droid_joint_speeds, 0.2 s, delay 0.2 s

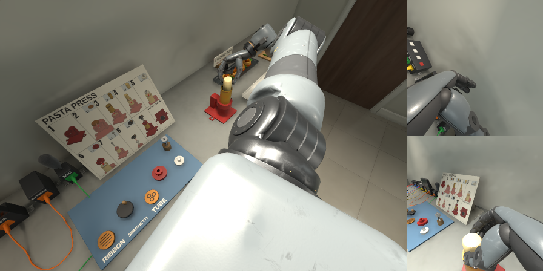R joints 35 93 -105 40 20 93 97, 349 -635 211, -17 61 -77, 96 28 1, 33, tips 18 21 123, 26 71 125, 6 70 124, -13 41 63. L joints -18 51 38 127 -87 47 -93, 475 281 495, 50 -87 4, -82 -45 36, 96, tips 17 13 122, 29 -106 123, 6 -107 125, -18 -107 121. Torso joints 752. Base. Head -56 55. Camera 90 -60 676, 32 -47 -82, -83 -56 0

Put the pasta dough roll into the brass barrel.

[-0.04, -0.05, 0.00, -0.05, 0.03, 0.00, -0.02, 0.81, 0.000, 0.000, 0.000, 0.000, 0.000, 0.000, 0.000, 0.000, 0.000, 0.000, 0.000, 0.000, 0.00, 0.00, 0.00, 0.00, 0.01, 0.00, -0.01, 0.00, 0.000, 0.000, 0.000, 0.000, 0.000, 0.000, 0.000, 0.000, 0.000, 0.000, 0.000, 0.000, 0.000, 0.000, 0.000, 0.00, 0.00, 0.00]
